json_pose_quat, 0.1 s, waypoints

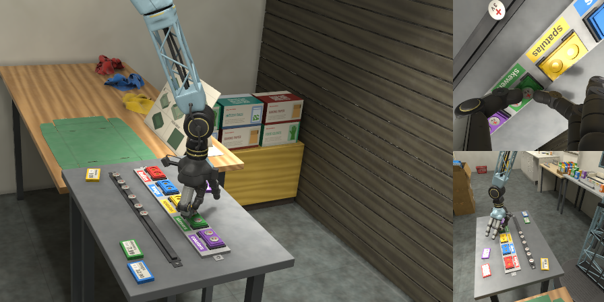R 644 -421 35, 3 2 -100, 89 45 4, 16, tips 0 -22 158, 30 114 166, 0 18 160, -30 111 167. Camera -316 -1491 846, 65 65 -39, 73 -68 10
{"arm": {"position": [0.644, -0.421, 0.035], "rotation": [0.008, 0.523, 0.852, 0.016], "gripper": 0.016, "thumb": [0.000, -0.022, 0.158], "index": [0.030, 0.114, 0.166], "middle": [0.000, 0.018, 0.160], "ring": [-0.030, 0.111, 0.167]}}

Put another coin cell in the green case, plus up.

{"arm": {"position": [0.644, -0.421, 0.033], "rotation": [0.009, 0.523, 0.852, 0.017], "gripper": 0.002, "thumb": [0.000, -0.019, 0.157], "index": [0.030, 0.117, 0.163], "middle": [0.000, 0.014, 0.159]}}
